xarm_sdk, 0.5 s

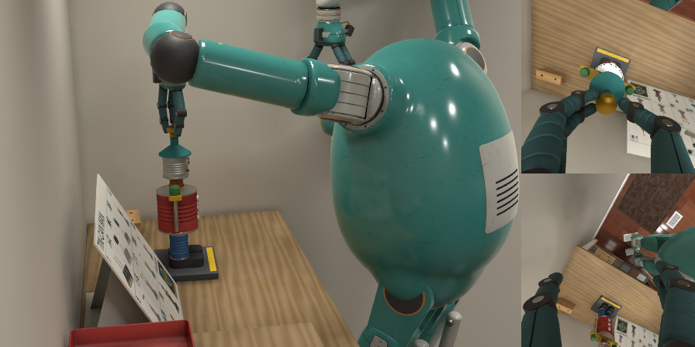R 308 -182 380, 0 -1 -100, -99 17 0, 126, tips 0 -75 146, 12 74 147, -12 74 147. L 428 263 331, 1 0 -100, -86 51 -1, 28, tips 0 23 145, 12 -21 147, -12 -23 147. Base. Camera -818 1646 745, 57 -78 -27, -81 -59 -2
right.set_servo_cartesian([308.1, -182.1, 379.8, -180.0, -0.5, -99.9])
right.set_gripper_position(850)
right.move_thumb(0.0, -74.9, 145.6)
right.move_index(11.5, 73.6, 146.7)
right.move_middle(-11.5, 73.6, 146.7)
left.set_servo_cartesian([428.1, 263.0, 331.1, -179.6, -0.1, -120.7])
left.set_gripper_position(186)
left.move_thumb(0.0, 22.9, 144.6)
left.move_index(11.5, -20.8, 146.6)
left.move_middle(-11.5, -23.0, 146.8)
base.move(0.0, 0.0, 0.0)

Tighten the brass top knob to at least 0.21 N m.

right.set_servo_cartesian([308.2, -182.0, 379.7, -180.0, -0.5, -99.9])
left.set_servo_cartesian([428.1, 263.1, 331.1, -179.5, -0.6, -78.7])
left.set_gripper_position(184)
left.move_thumb(0.0, 22.7, 144.6)
left.move_index(11.5, -20.8, 145.6)
left.move_middle(-11.5, -23.2, 146.8)
base.move(0.1, 0.1, 0.0)
